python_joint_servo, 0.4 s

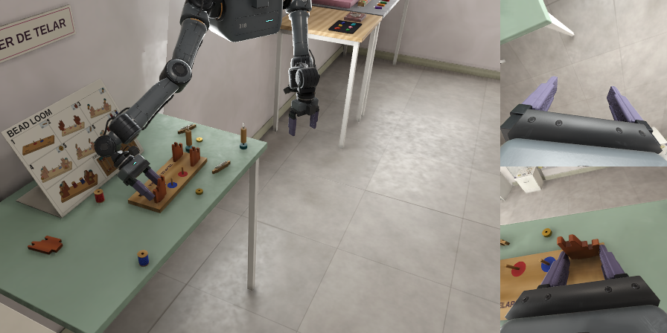R joints 52 34 84 32 39 -92 35, 497 -681 48, 66 42 -62, 54 -84 0, 56. L joints 29 -13 -41 80 27 -113 17, 491 -61 84, 0 0 -100, 0 100 0, 94. Torso joints 552. Base. Camera 1627 -1100 952, -67 47 -57, 56 82 1
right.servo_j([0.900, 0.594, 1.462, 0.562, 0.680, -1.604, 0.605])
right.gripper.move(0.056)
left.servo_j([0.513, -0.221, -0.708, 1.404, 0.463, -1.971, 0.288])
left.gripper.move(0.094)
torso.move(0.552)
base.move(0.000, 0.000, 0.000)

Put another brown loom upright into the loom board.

right.servo_j([0.882, 0.582, 1.466, 0.558, 0.677, -1.582, 0.602])
right.gripper.move(0.046)
left.servo_j([0.509, -0.214, -0.711, 1.415, 0.463, -1.978, 0.289])
